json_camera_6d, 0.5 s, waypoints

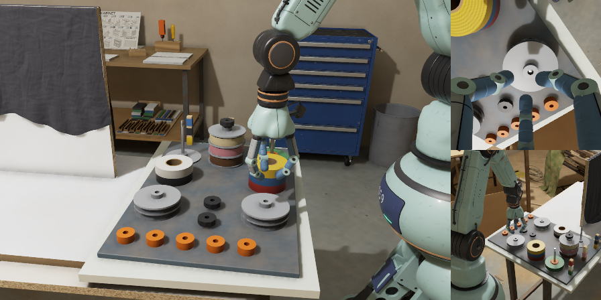R 90 46 843, -1 91 41, 20 41 -89, 30, tips 0 -25 146, 19 11 145, -19 11 145. Base. Camera 554, 2 -91 -41
{"arm": {"position": [0.090, 0.046, 0.843], "rotation": [0.980, -0.071, 0.184, 0.196, 0.406, -0.892], "gripper": 0.030, "thumb": [0.000, -0.025, 0.146], "index": [0.019, 0.011, 0.145], "middle": [-0.019, 0.011, 0.145]}, "base": [0.000, 0.000, 0.000]}

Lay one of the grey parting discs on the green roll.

{"arm": {"position": [0.088, 0.068, 0.839], "rotation": [0.981, -0.068, 0.184, 0.196, 0.400, -0.895], "gripper": 0.038, "thumb": [0.000, -0.027, 0.147], "index": [0.023, 0.013, 0.147], "middle": [-0.023, 0.014, 0.147]}, "base": [0.001, 0.000, 0.000]}
